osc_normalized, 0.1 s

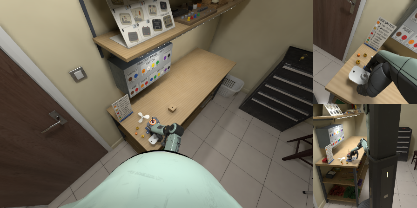R 465 47 79, -10 10 -99, 61 79 2, 32, tips 19 20 149, 20 92 150, 8 52 82, -13 49 73. Base. Head 5 52. Camera 105 6 956, 61 5 -79, 9 -100 0

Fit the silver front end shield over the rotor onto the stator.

[0.038, 0.014, 0.136, 0.000, 0.000, 0.000, 0.70, 0.000, 0.000, 0.000, 0.000, 0.000, 0.000, 0.000, 0.000, 0.000, 0.000, 0.000, 0.000, 0.000, 0.000, 0.000, 0.000, 0.000]
